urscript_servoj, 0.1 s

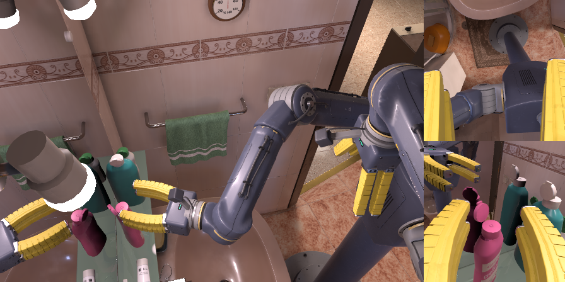R joints 124 -16 -121 64 -157 91 78, 801 140 218, 97 -25 -7, -25 -97 0, 60. L joints 154 34 -95 95 -92 148 -166, 324 170 350, 0 0 -100, 3 -100 0, 110. Camera 608 542 943, 0 -63 -78, -100 1 0
servoj([2.1614, -0.2717, -2.1182, 1.1115, -2.7445, 1.5865, 1.3590]) # right
rq_move(116) # right
servoj([2.6824, 0.5875, -1.6520, 1.6659, -1.6002, 2.5828, -2.9042]) # left
rq_move(0) # left

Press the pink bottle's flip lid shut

servoj([2.1630, -0.2699, -2.1198, 1.1139, -2.7433, 1.5827, 1.3607]) # right
rq_move(117) # right
